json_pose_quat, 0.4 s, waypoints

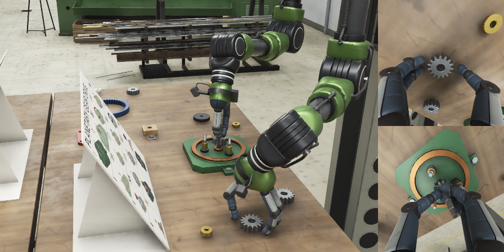R 380 134 77, -1 -10 -99, -35 -93 10, 0, tips 0 -6 144, 12 7 146, -12 3 146. L 356 468 19, 0 0 -100, 79 -62 0, 63, tips 0 41 146, 12 -40 147, -12 -39 147. Base. Camera 566 1309 622, -8 -91 -41, -100 8 0
{"right": {"position": [0.380, 0.134, 0.077], "rotation": [0.050, 0.983, -0.177, 0.005], "gripper": 0.000, "thumb": [0.000, -0.006, 0.144], "index": [0.012, 0.007, 0.146], "middle": [-0.012, 0.003, 0.146]}, "left": {"position": [0.356, 0.468, 0.019], "rotation": [0.001, 0.899, 0.437, -0.002], "gripper": 0.063, "thumb": [0.000, 0.041, 0.146], "index": [0.012, -0.040, 0.147], "middle": [-0.012, -0.039, 0.147]}, "base": [0.000, 0.000, 0.000]}

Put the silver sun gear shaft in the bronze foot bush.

{"right": {"position": [0.383, 0.135, 0.079], "rotation": [0.074, 0.982, -0.175, -0.014], "thumb": [0.000, -0.004, 0.143], "index": [0.012, 0.005, 0.145], "middle": [-0.012, 0.002, 0.145]}, "left": {"rotation": [0.001, 0.901, 0.433, -0.001], "gripper": 0.064, "thumb": [0.000, 0.042, 0.146]}, "base": [0.000, 0.001, 0.000]}
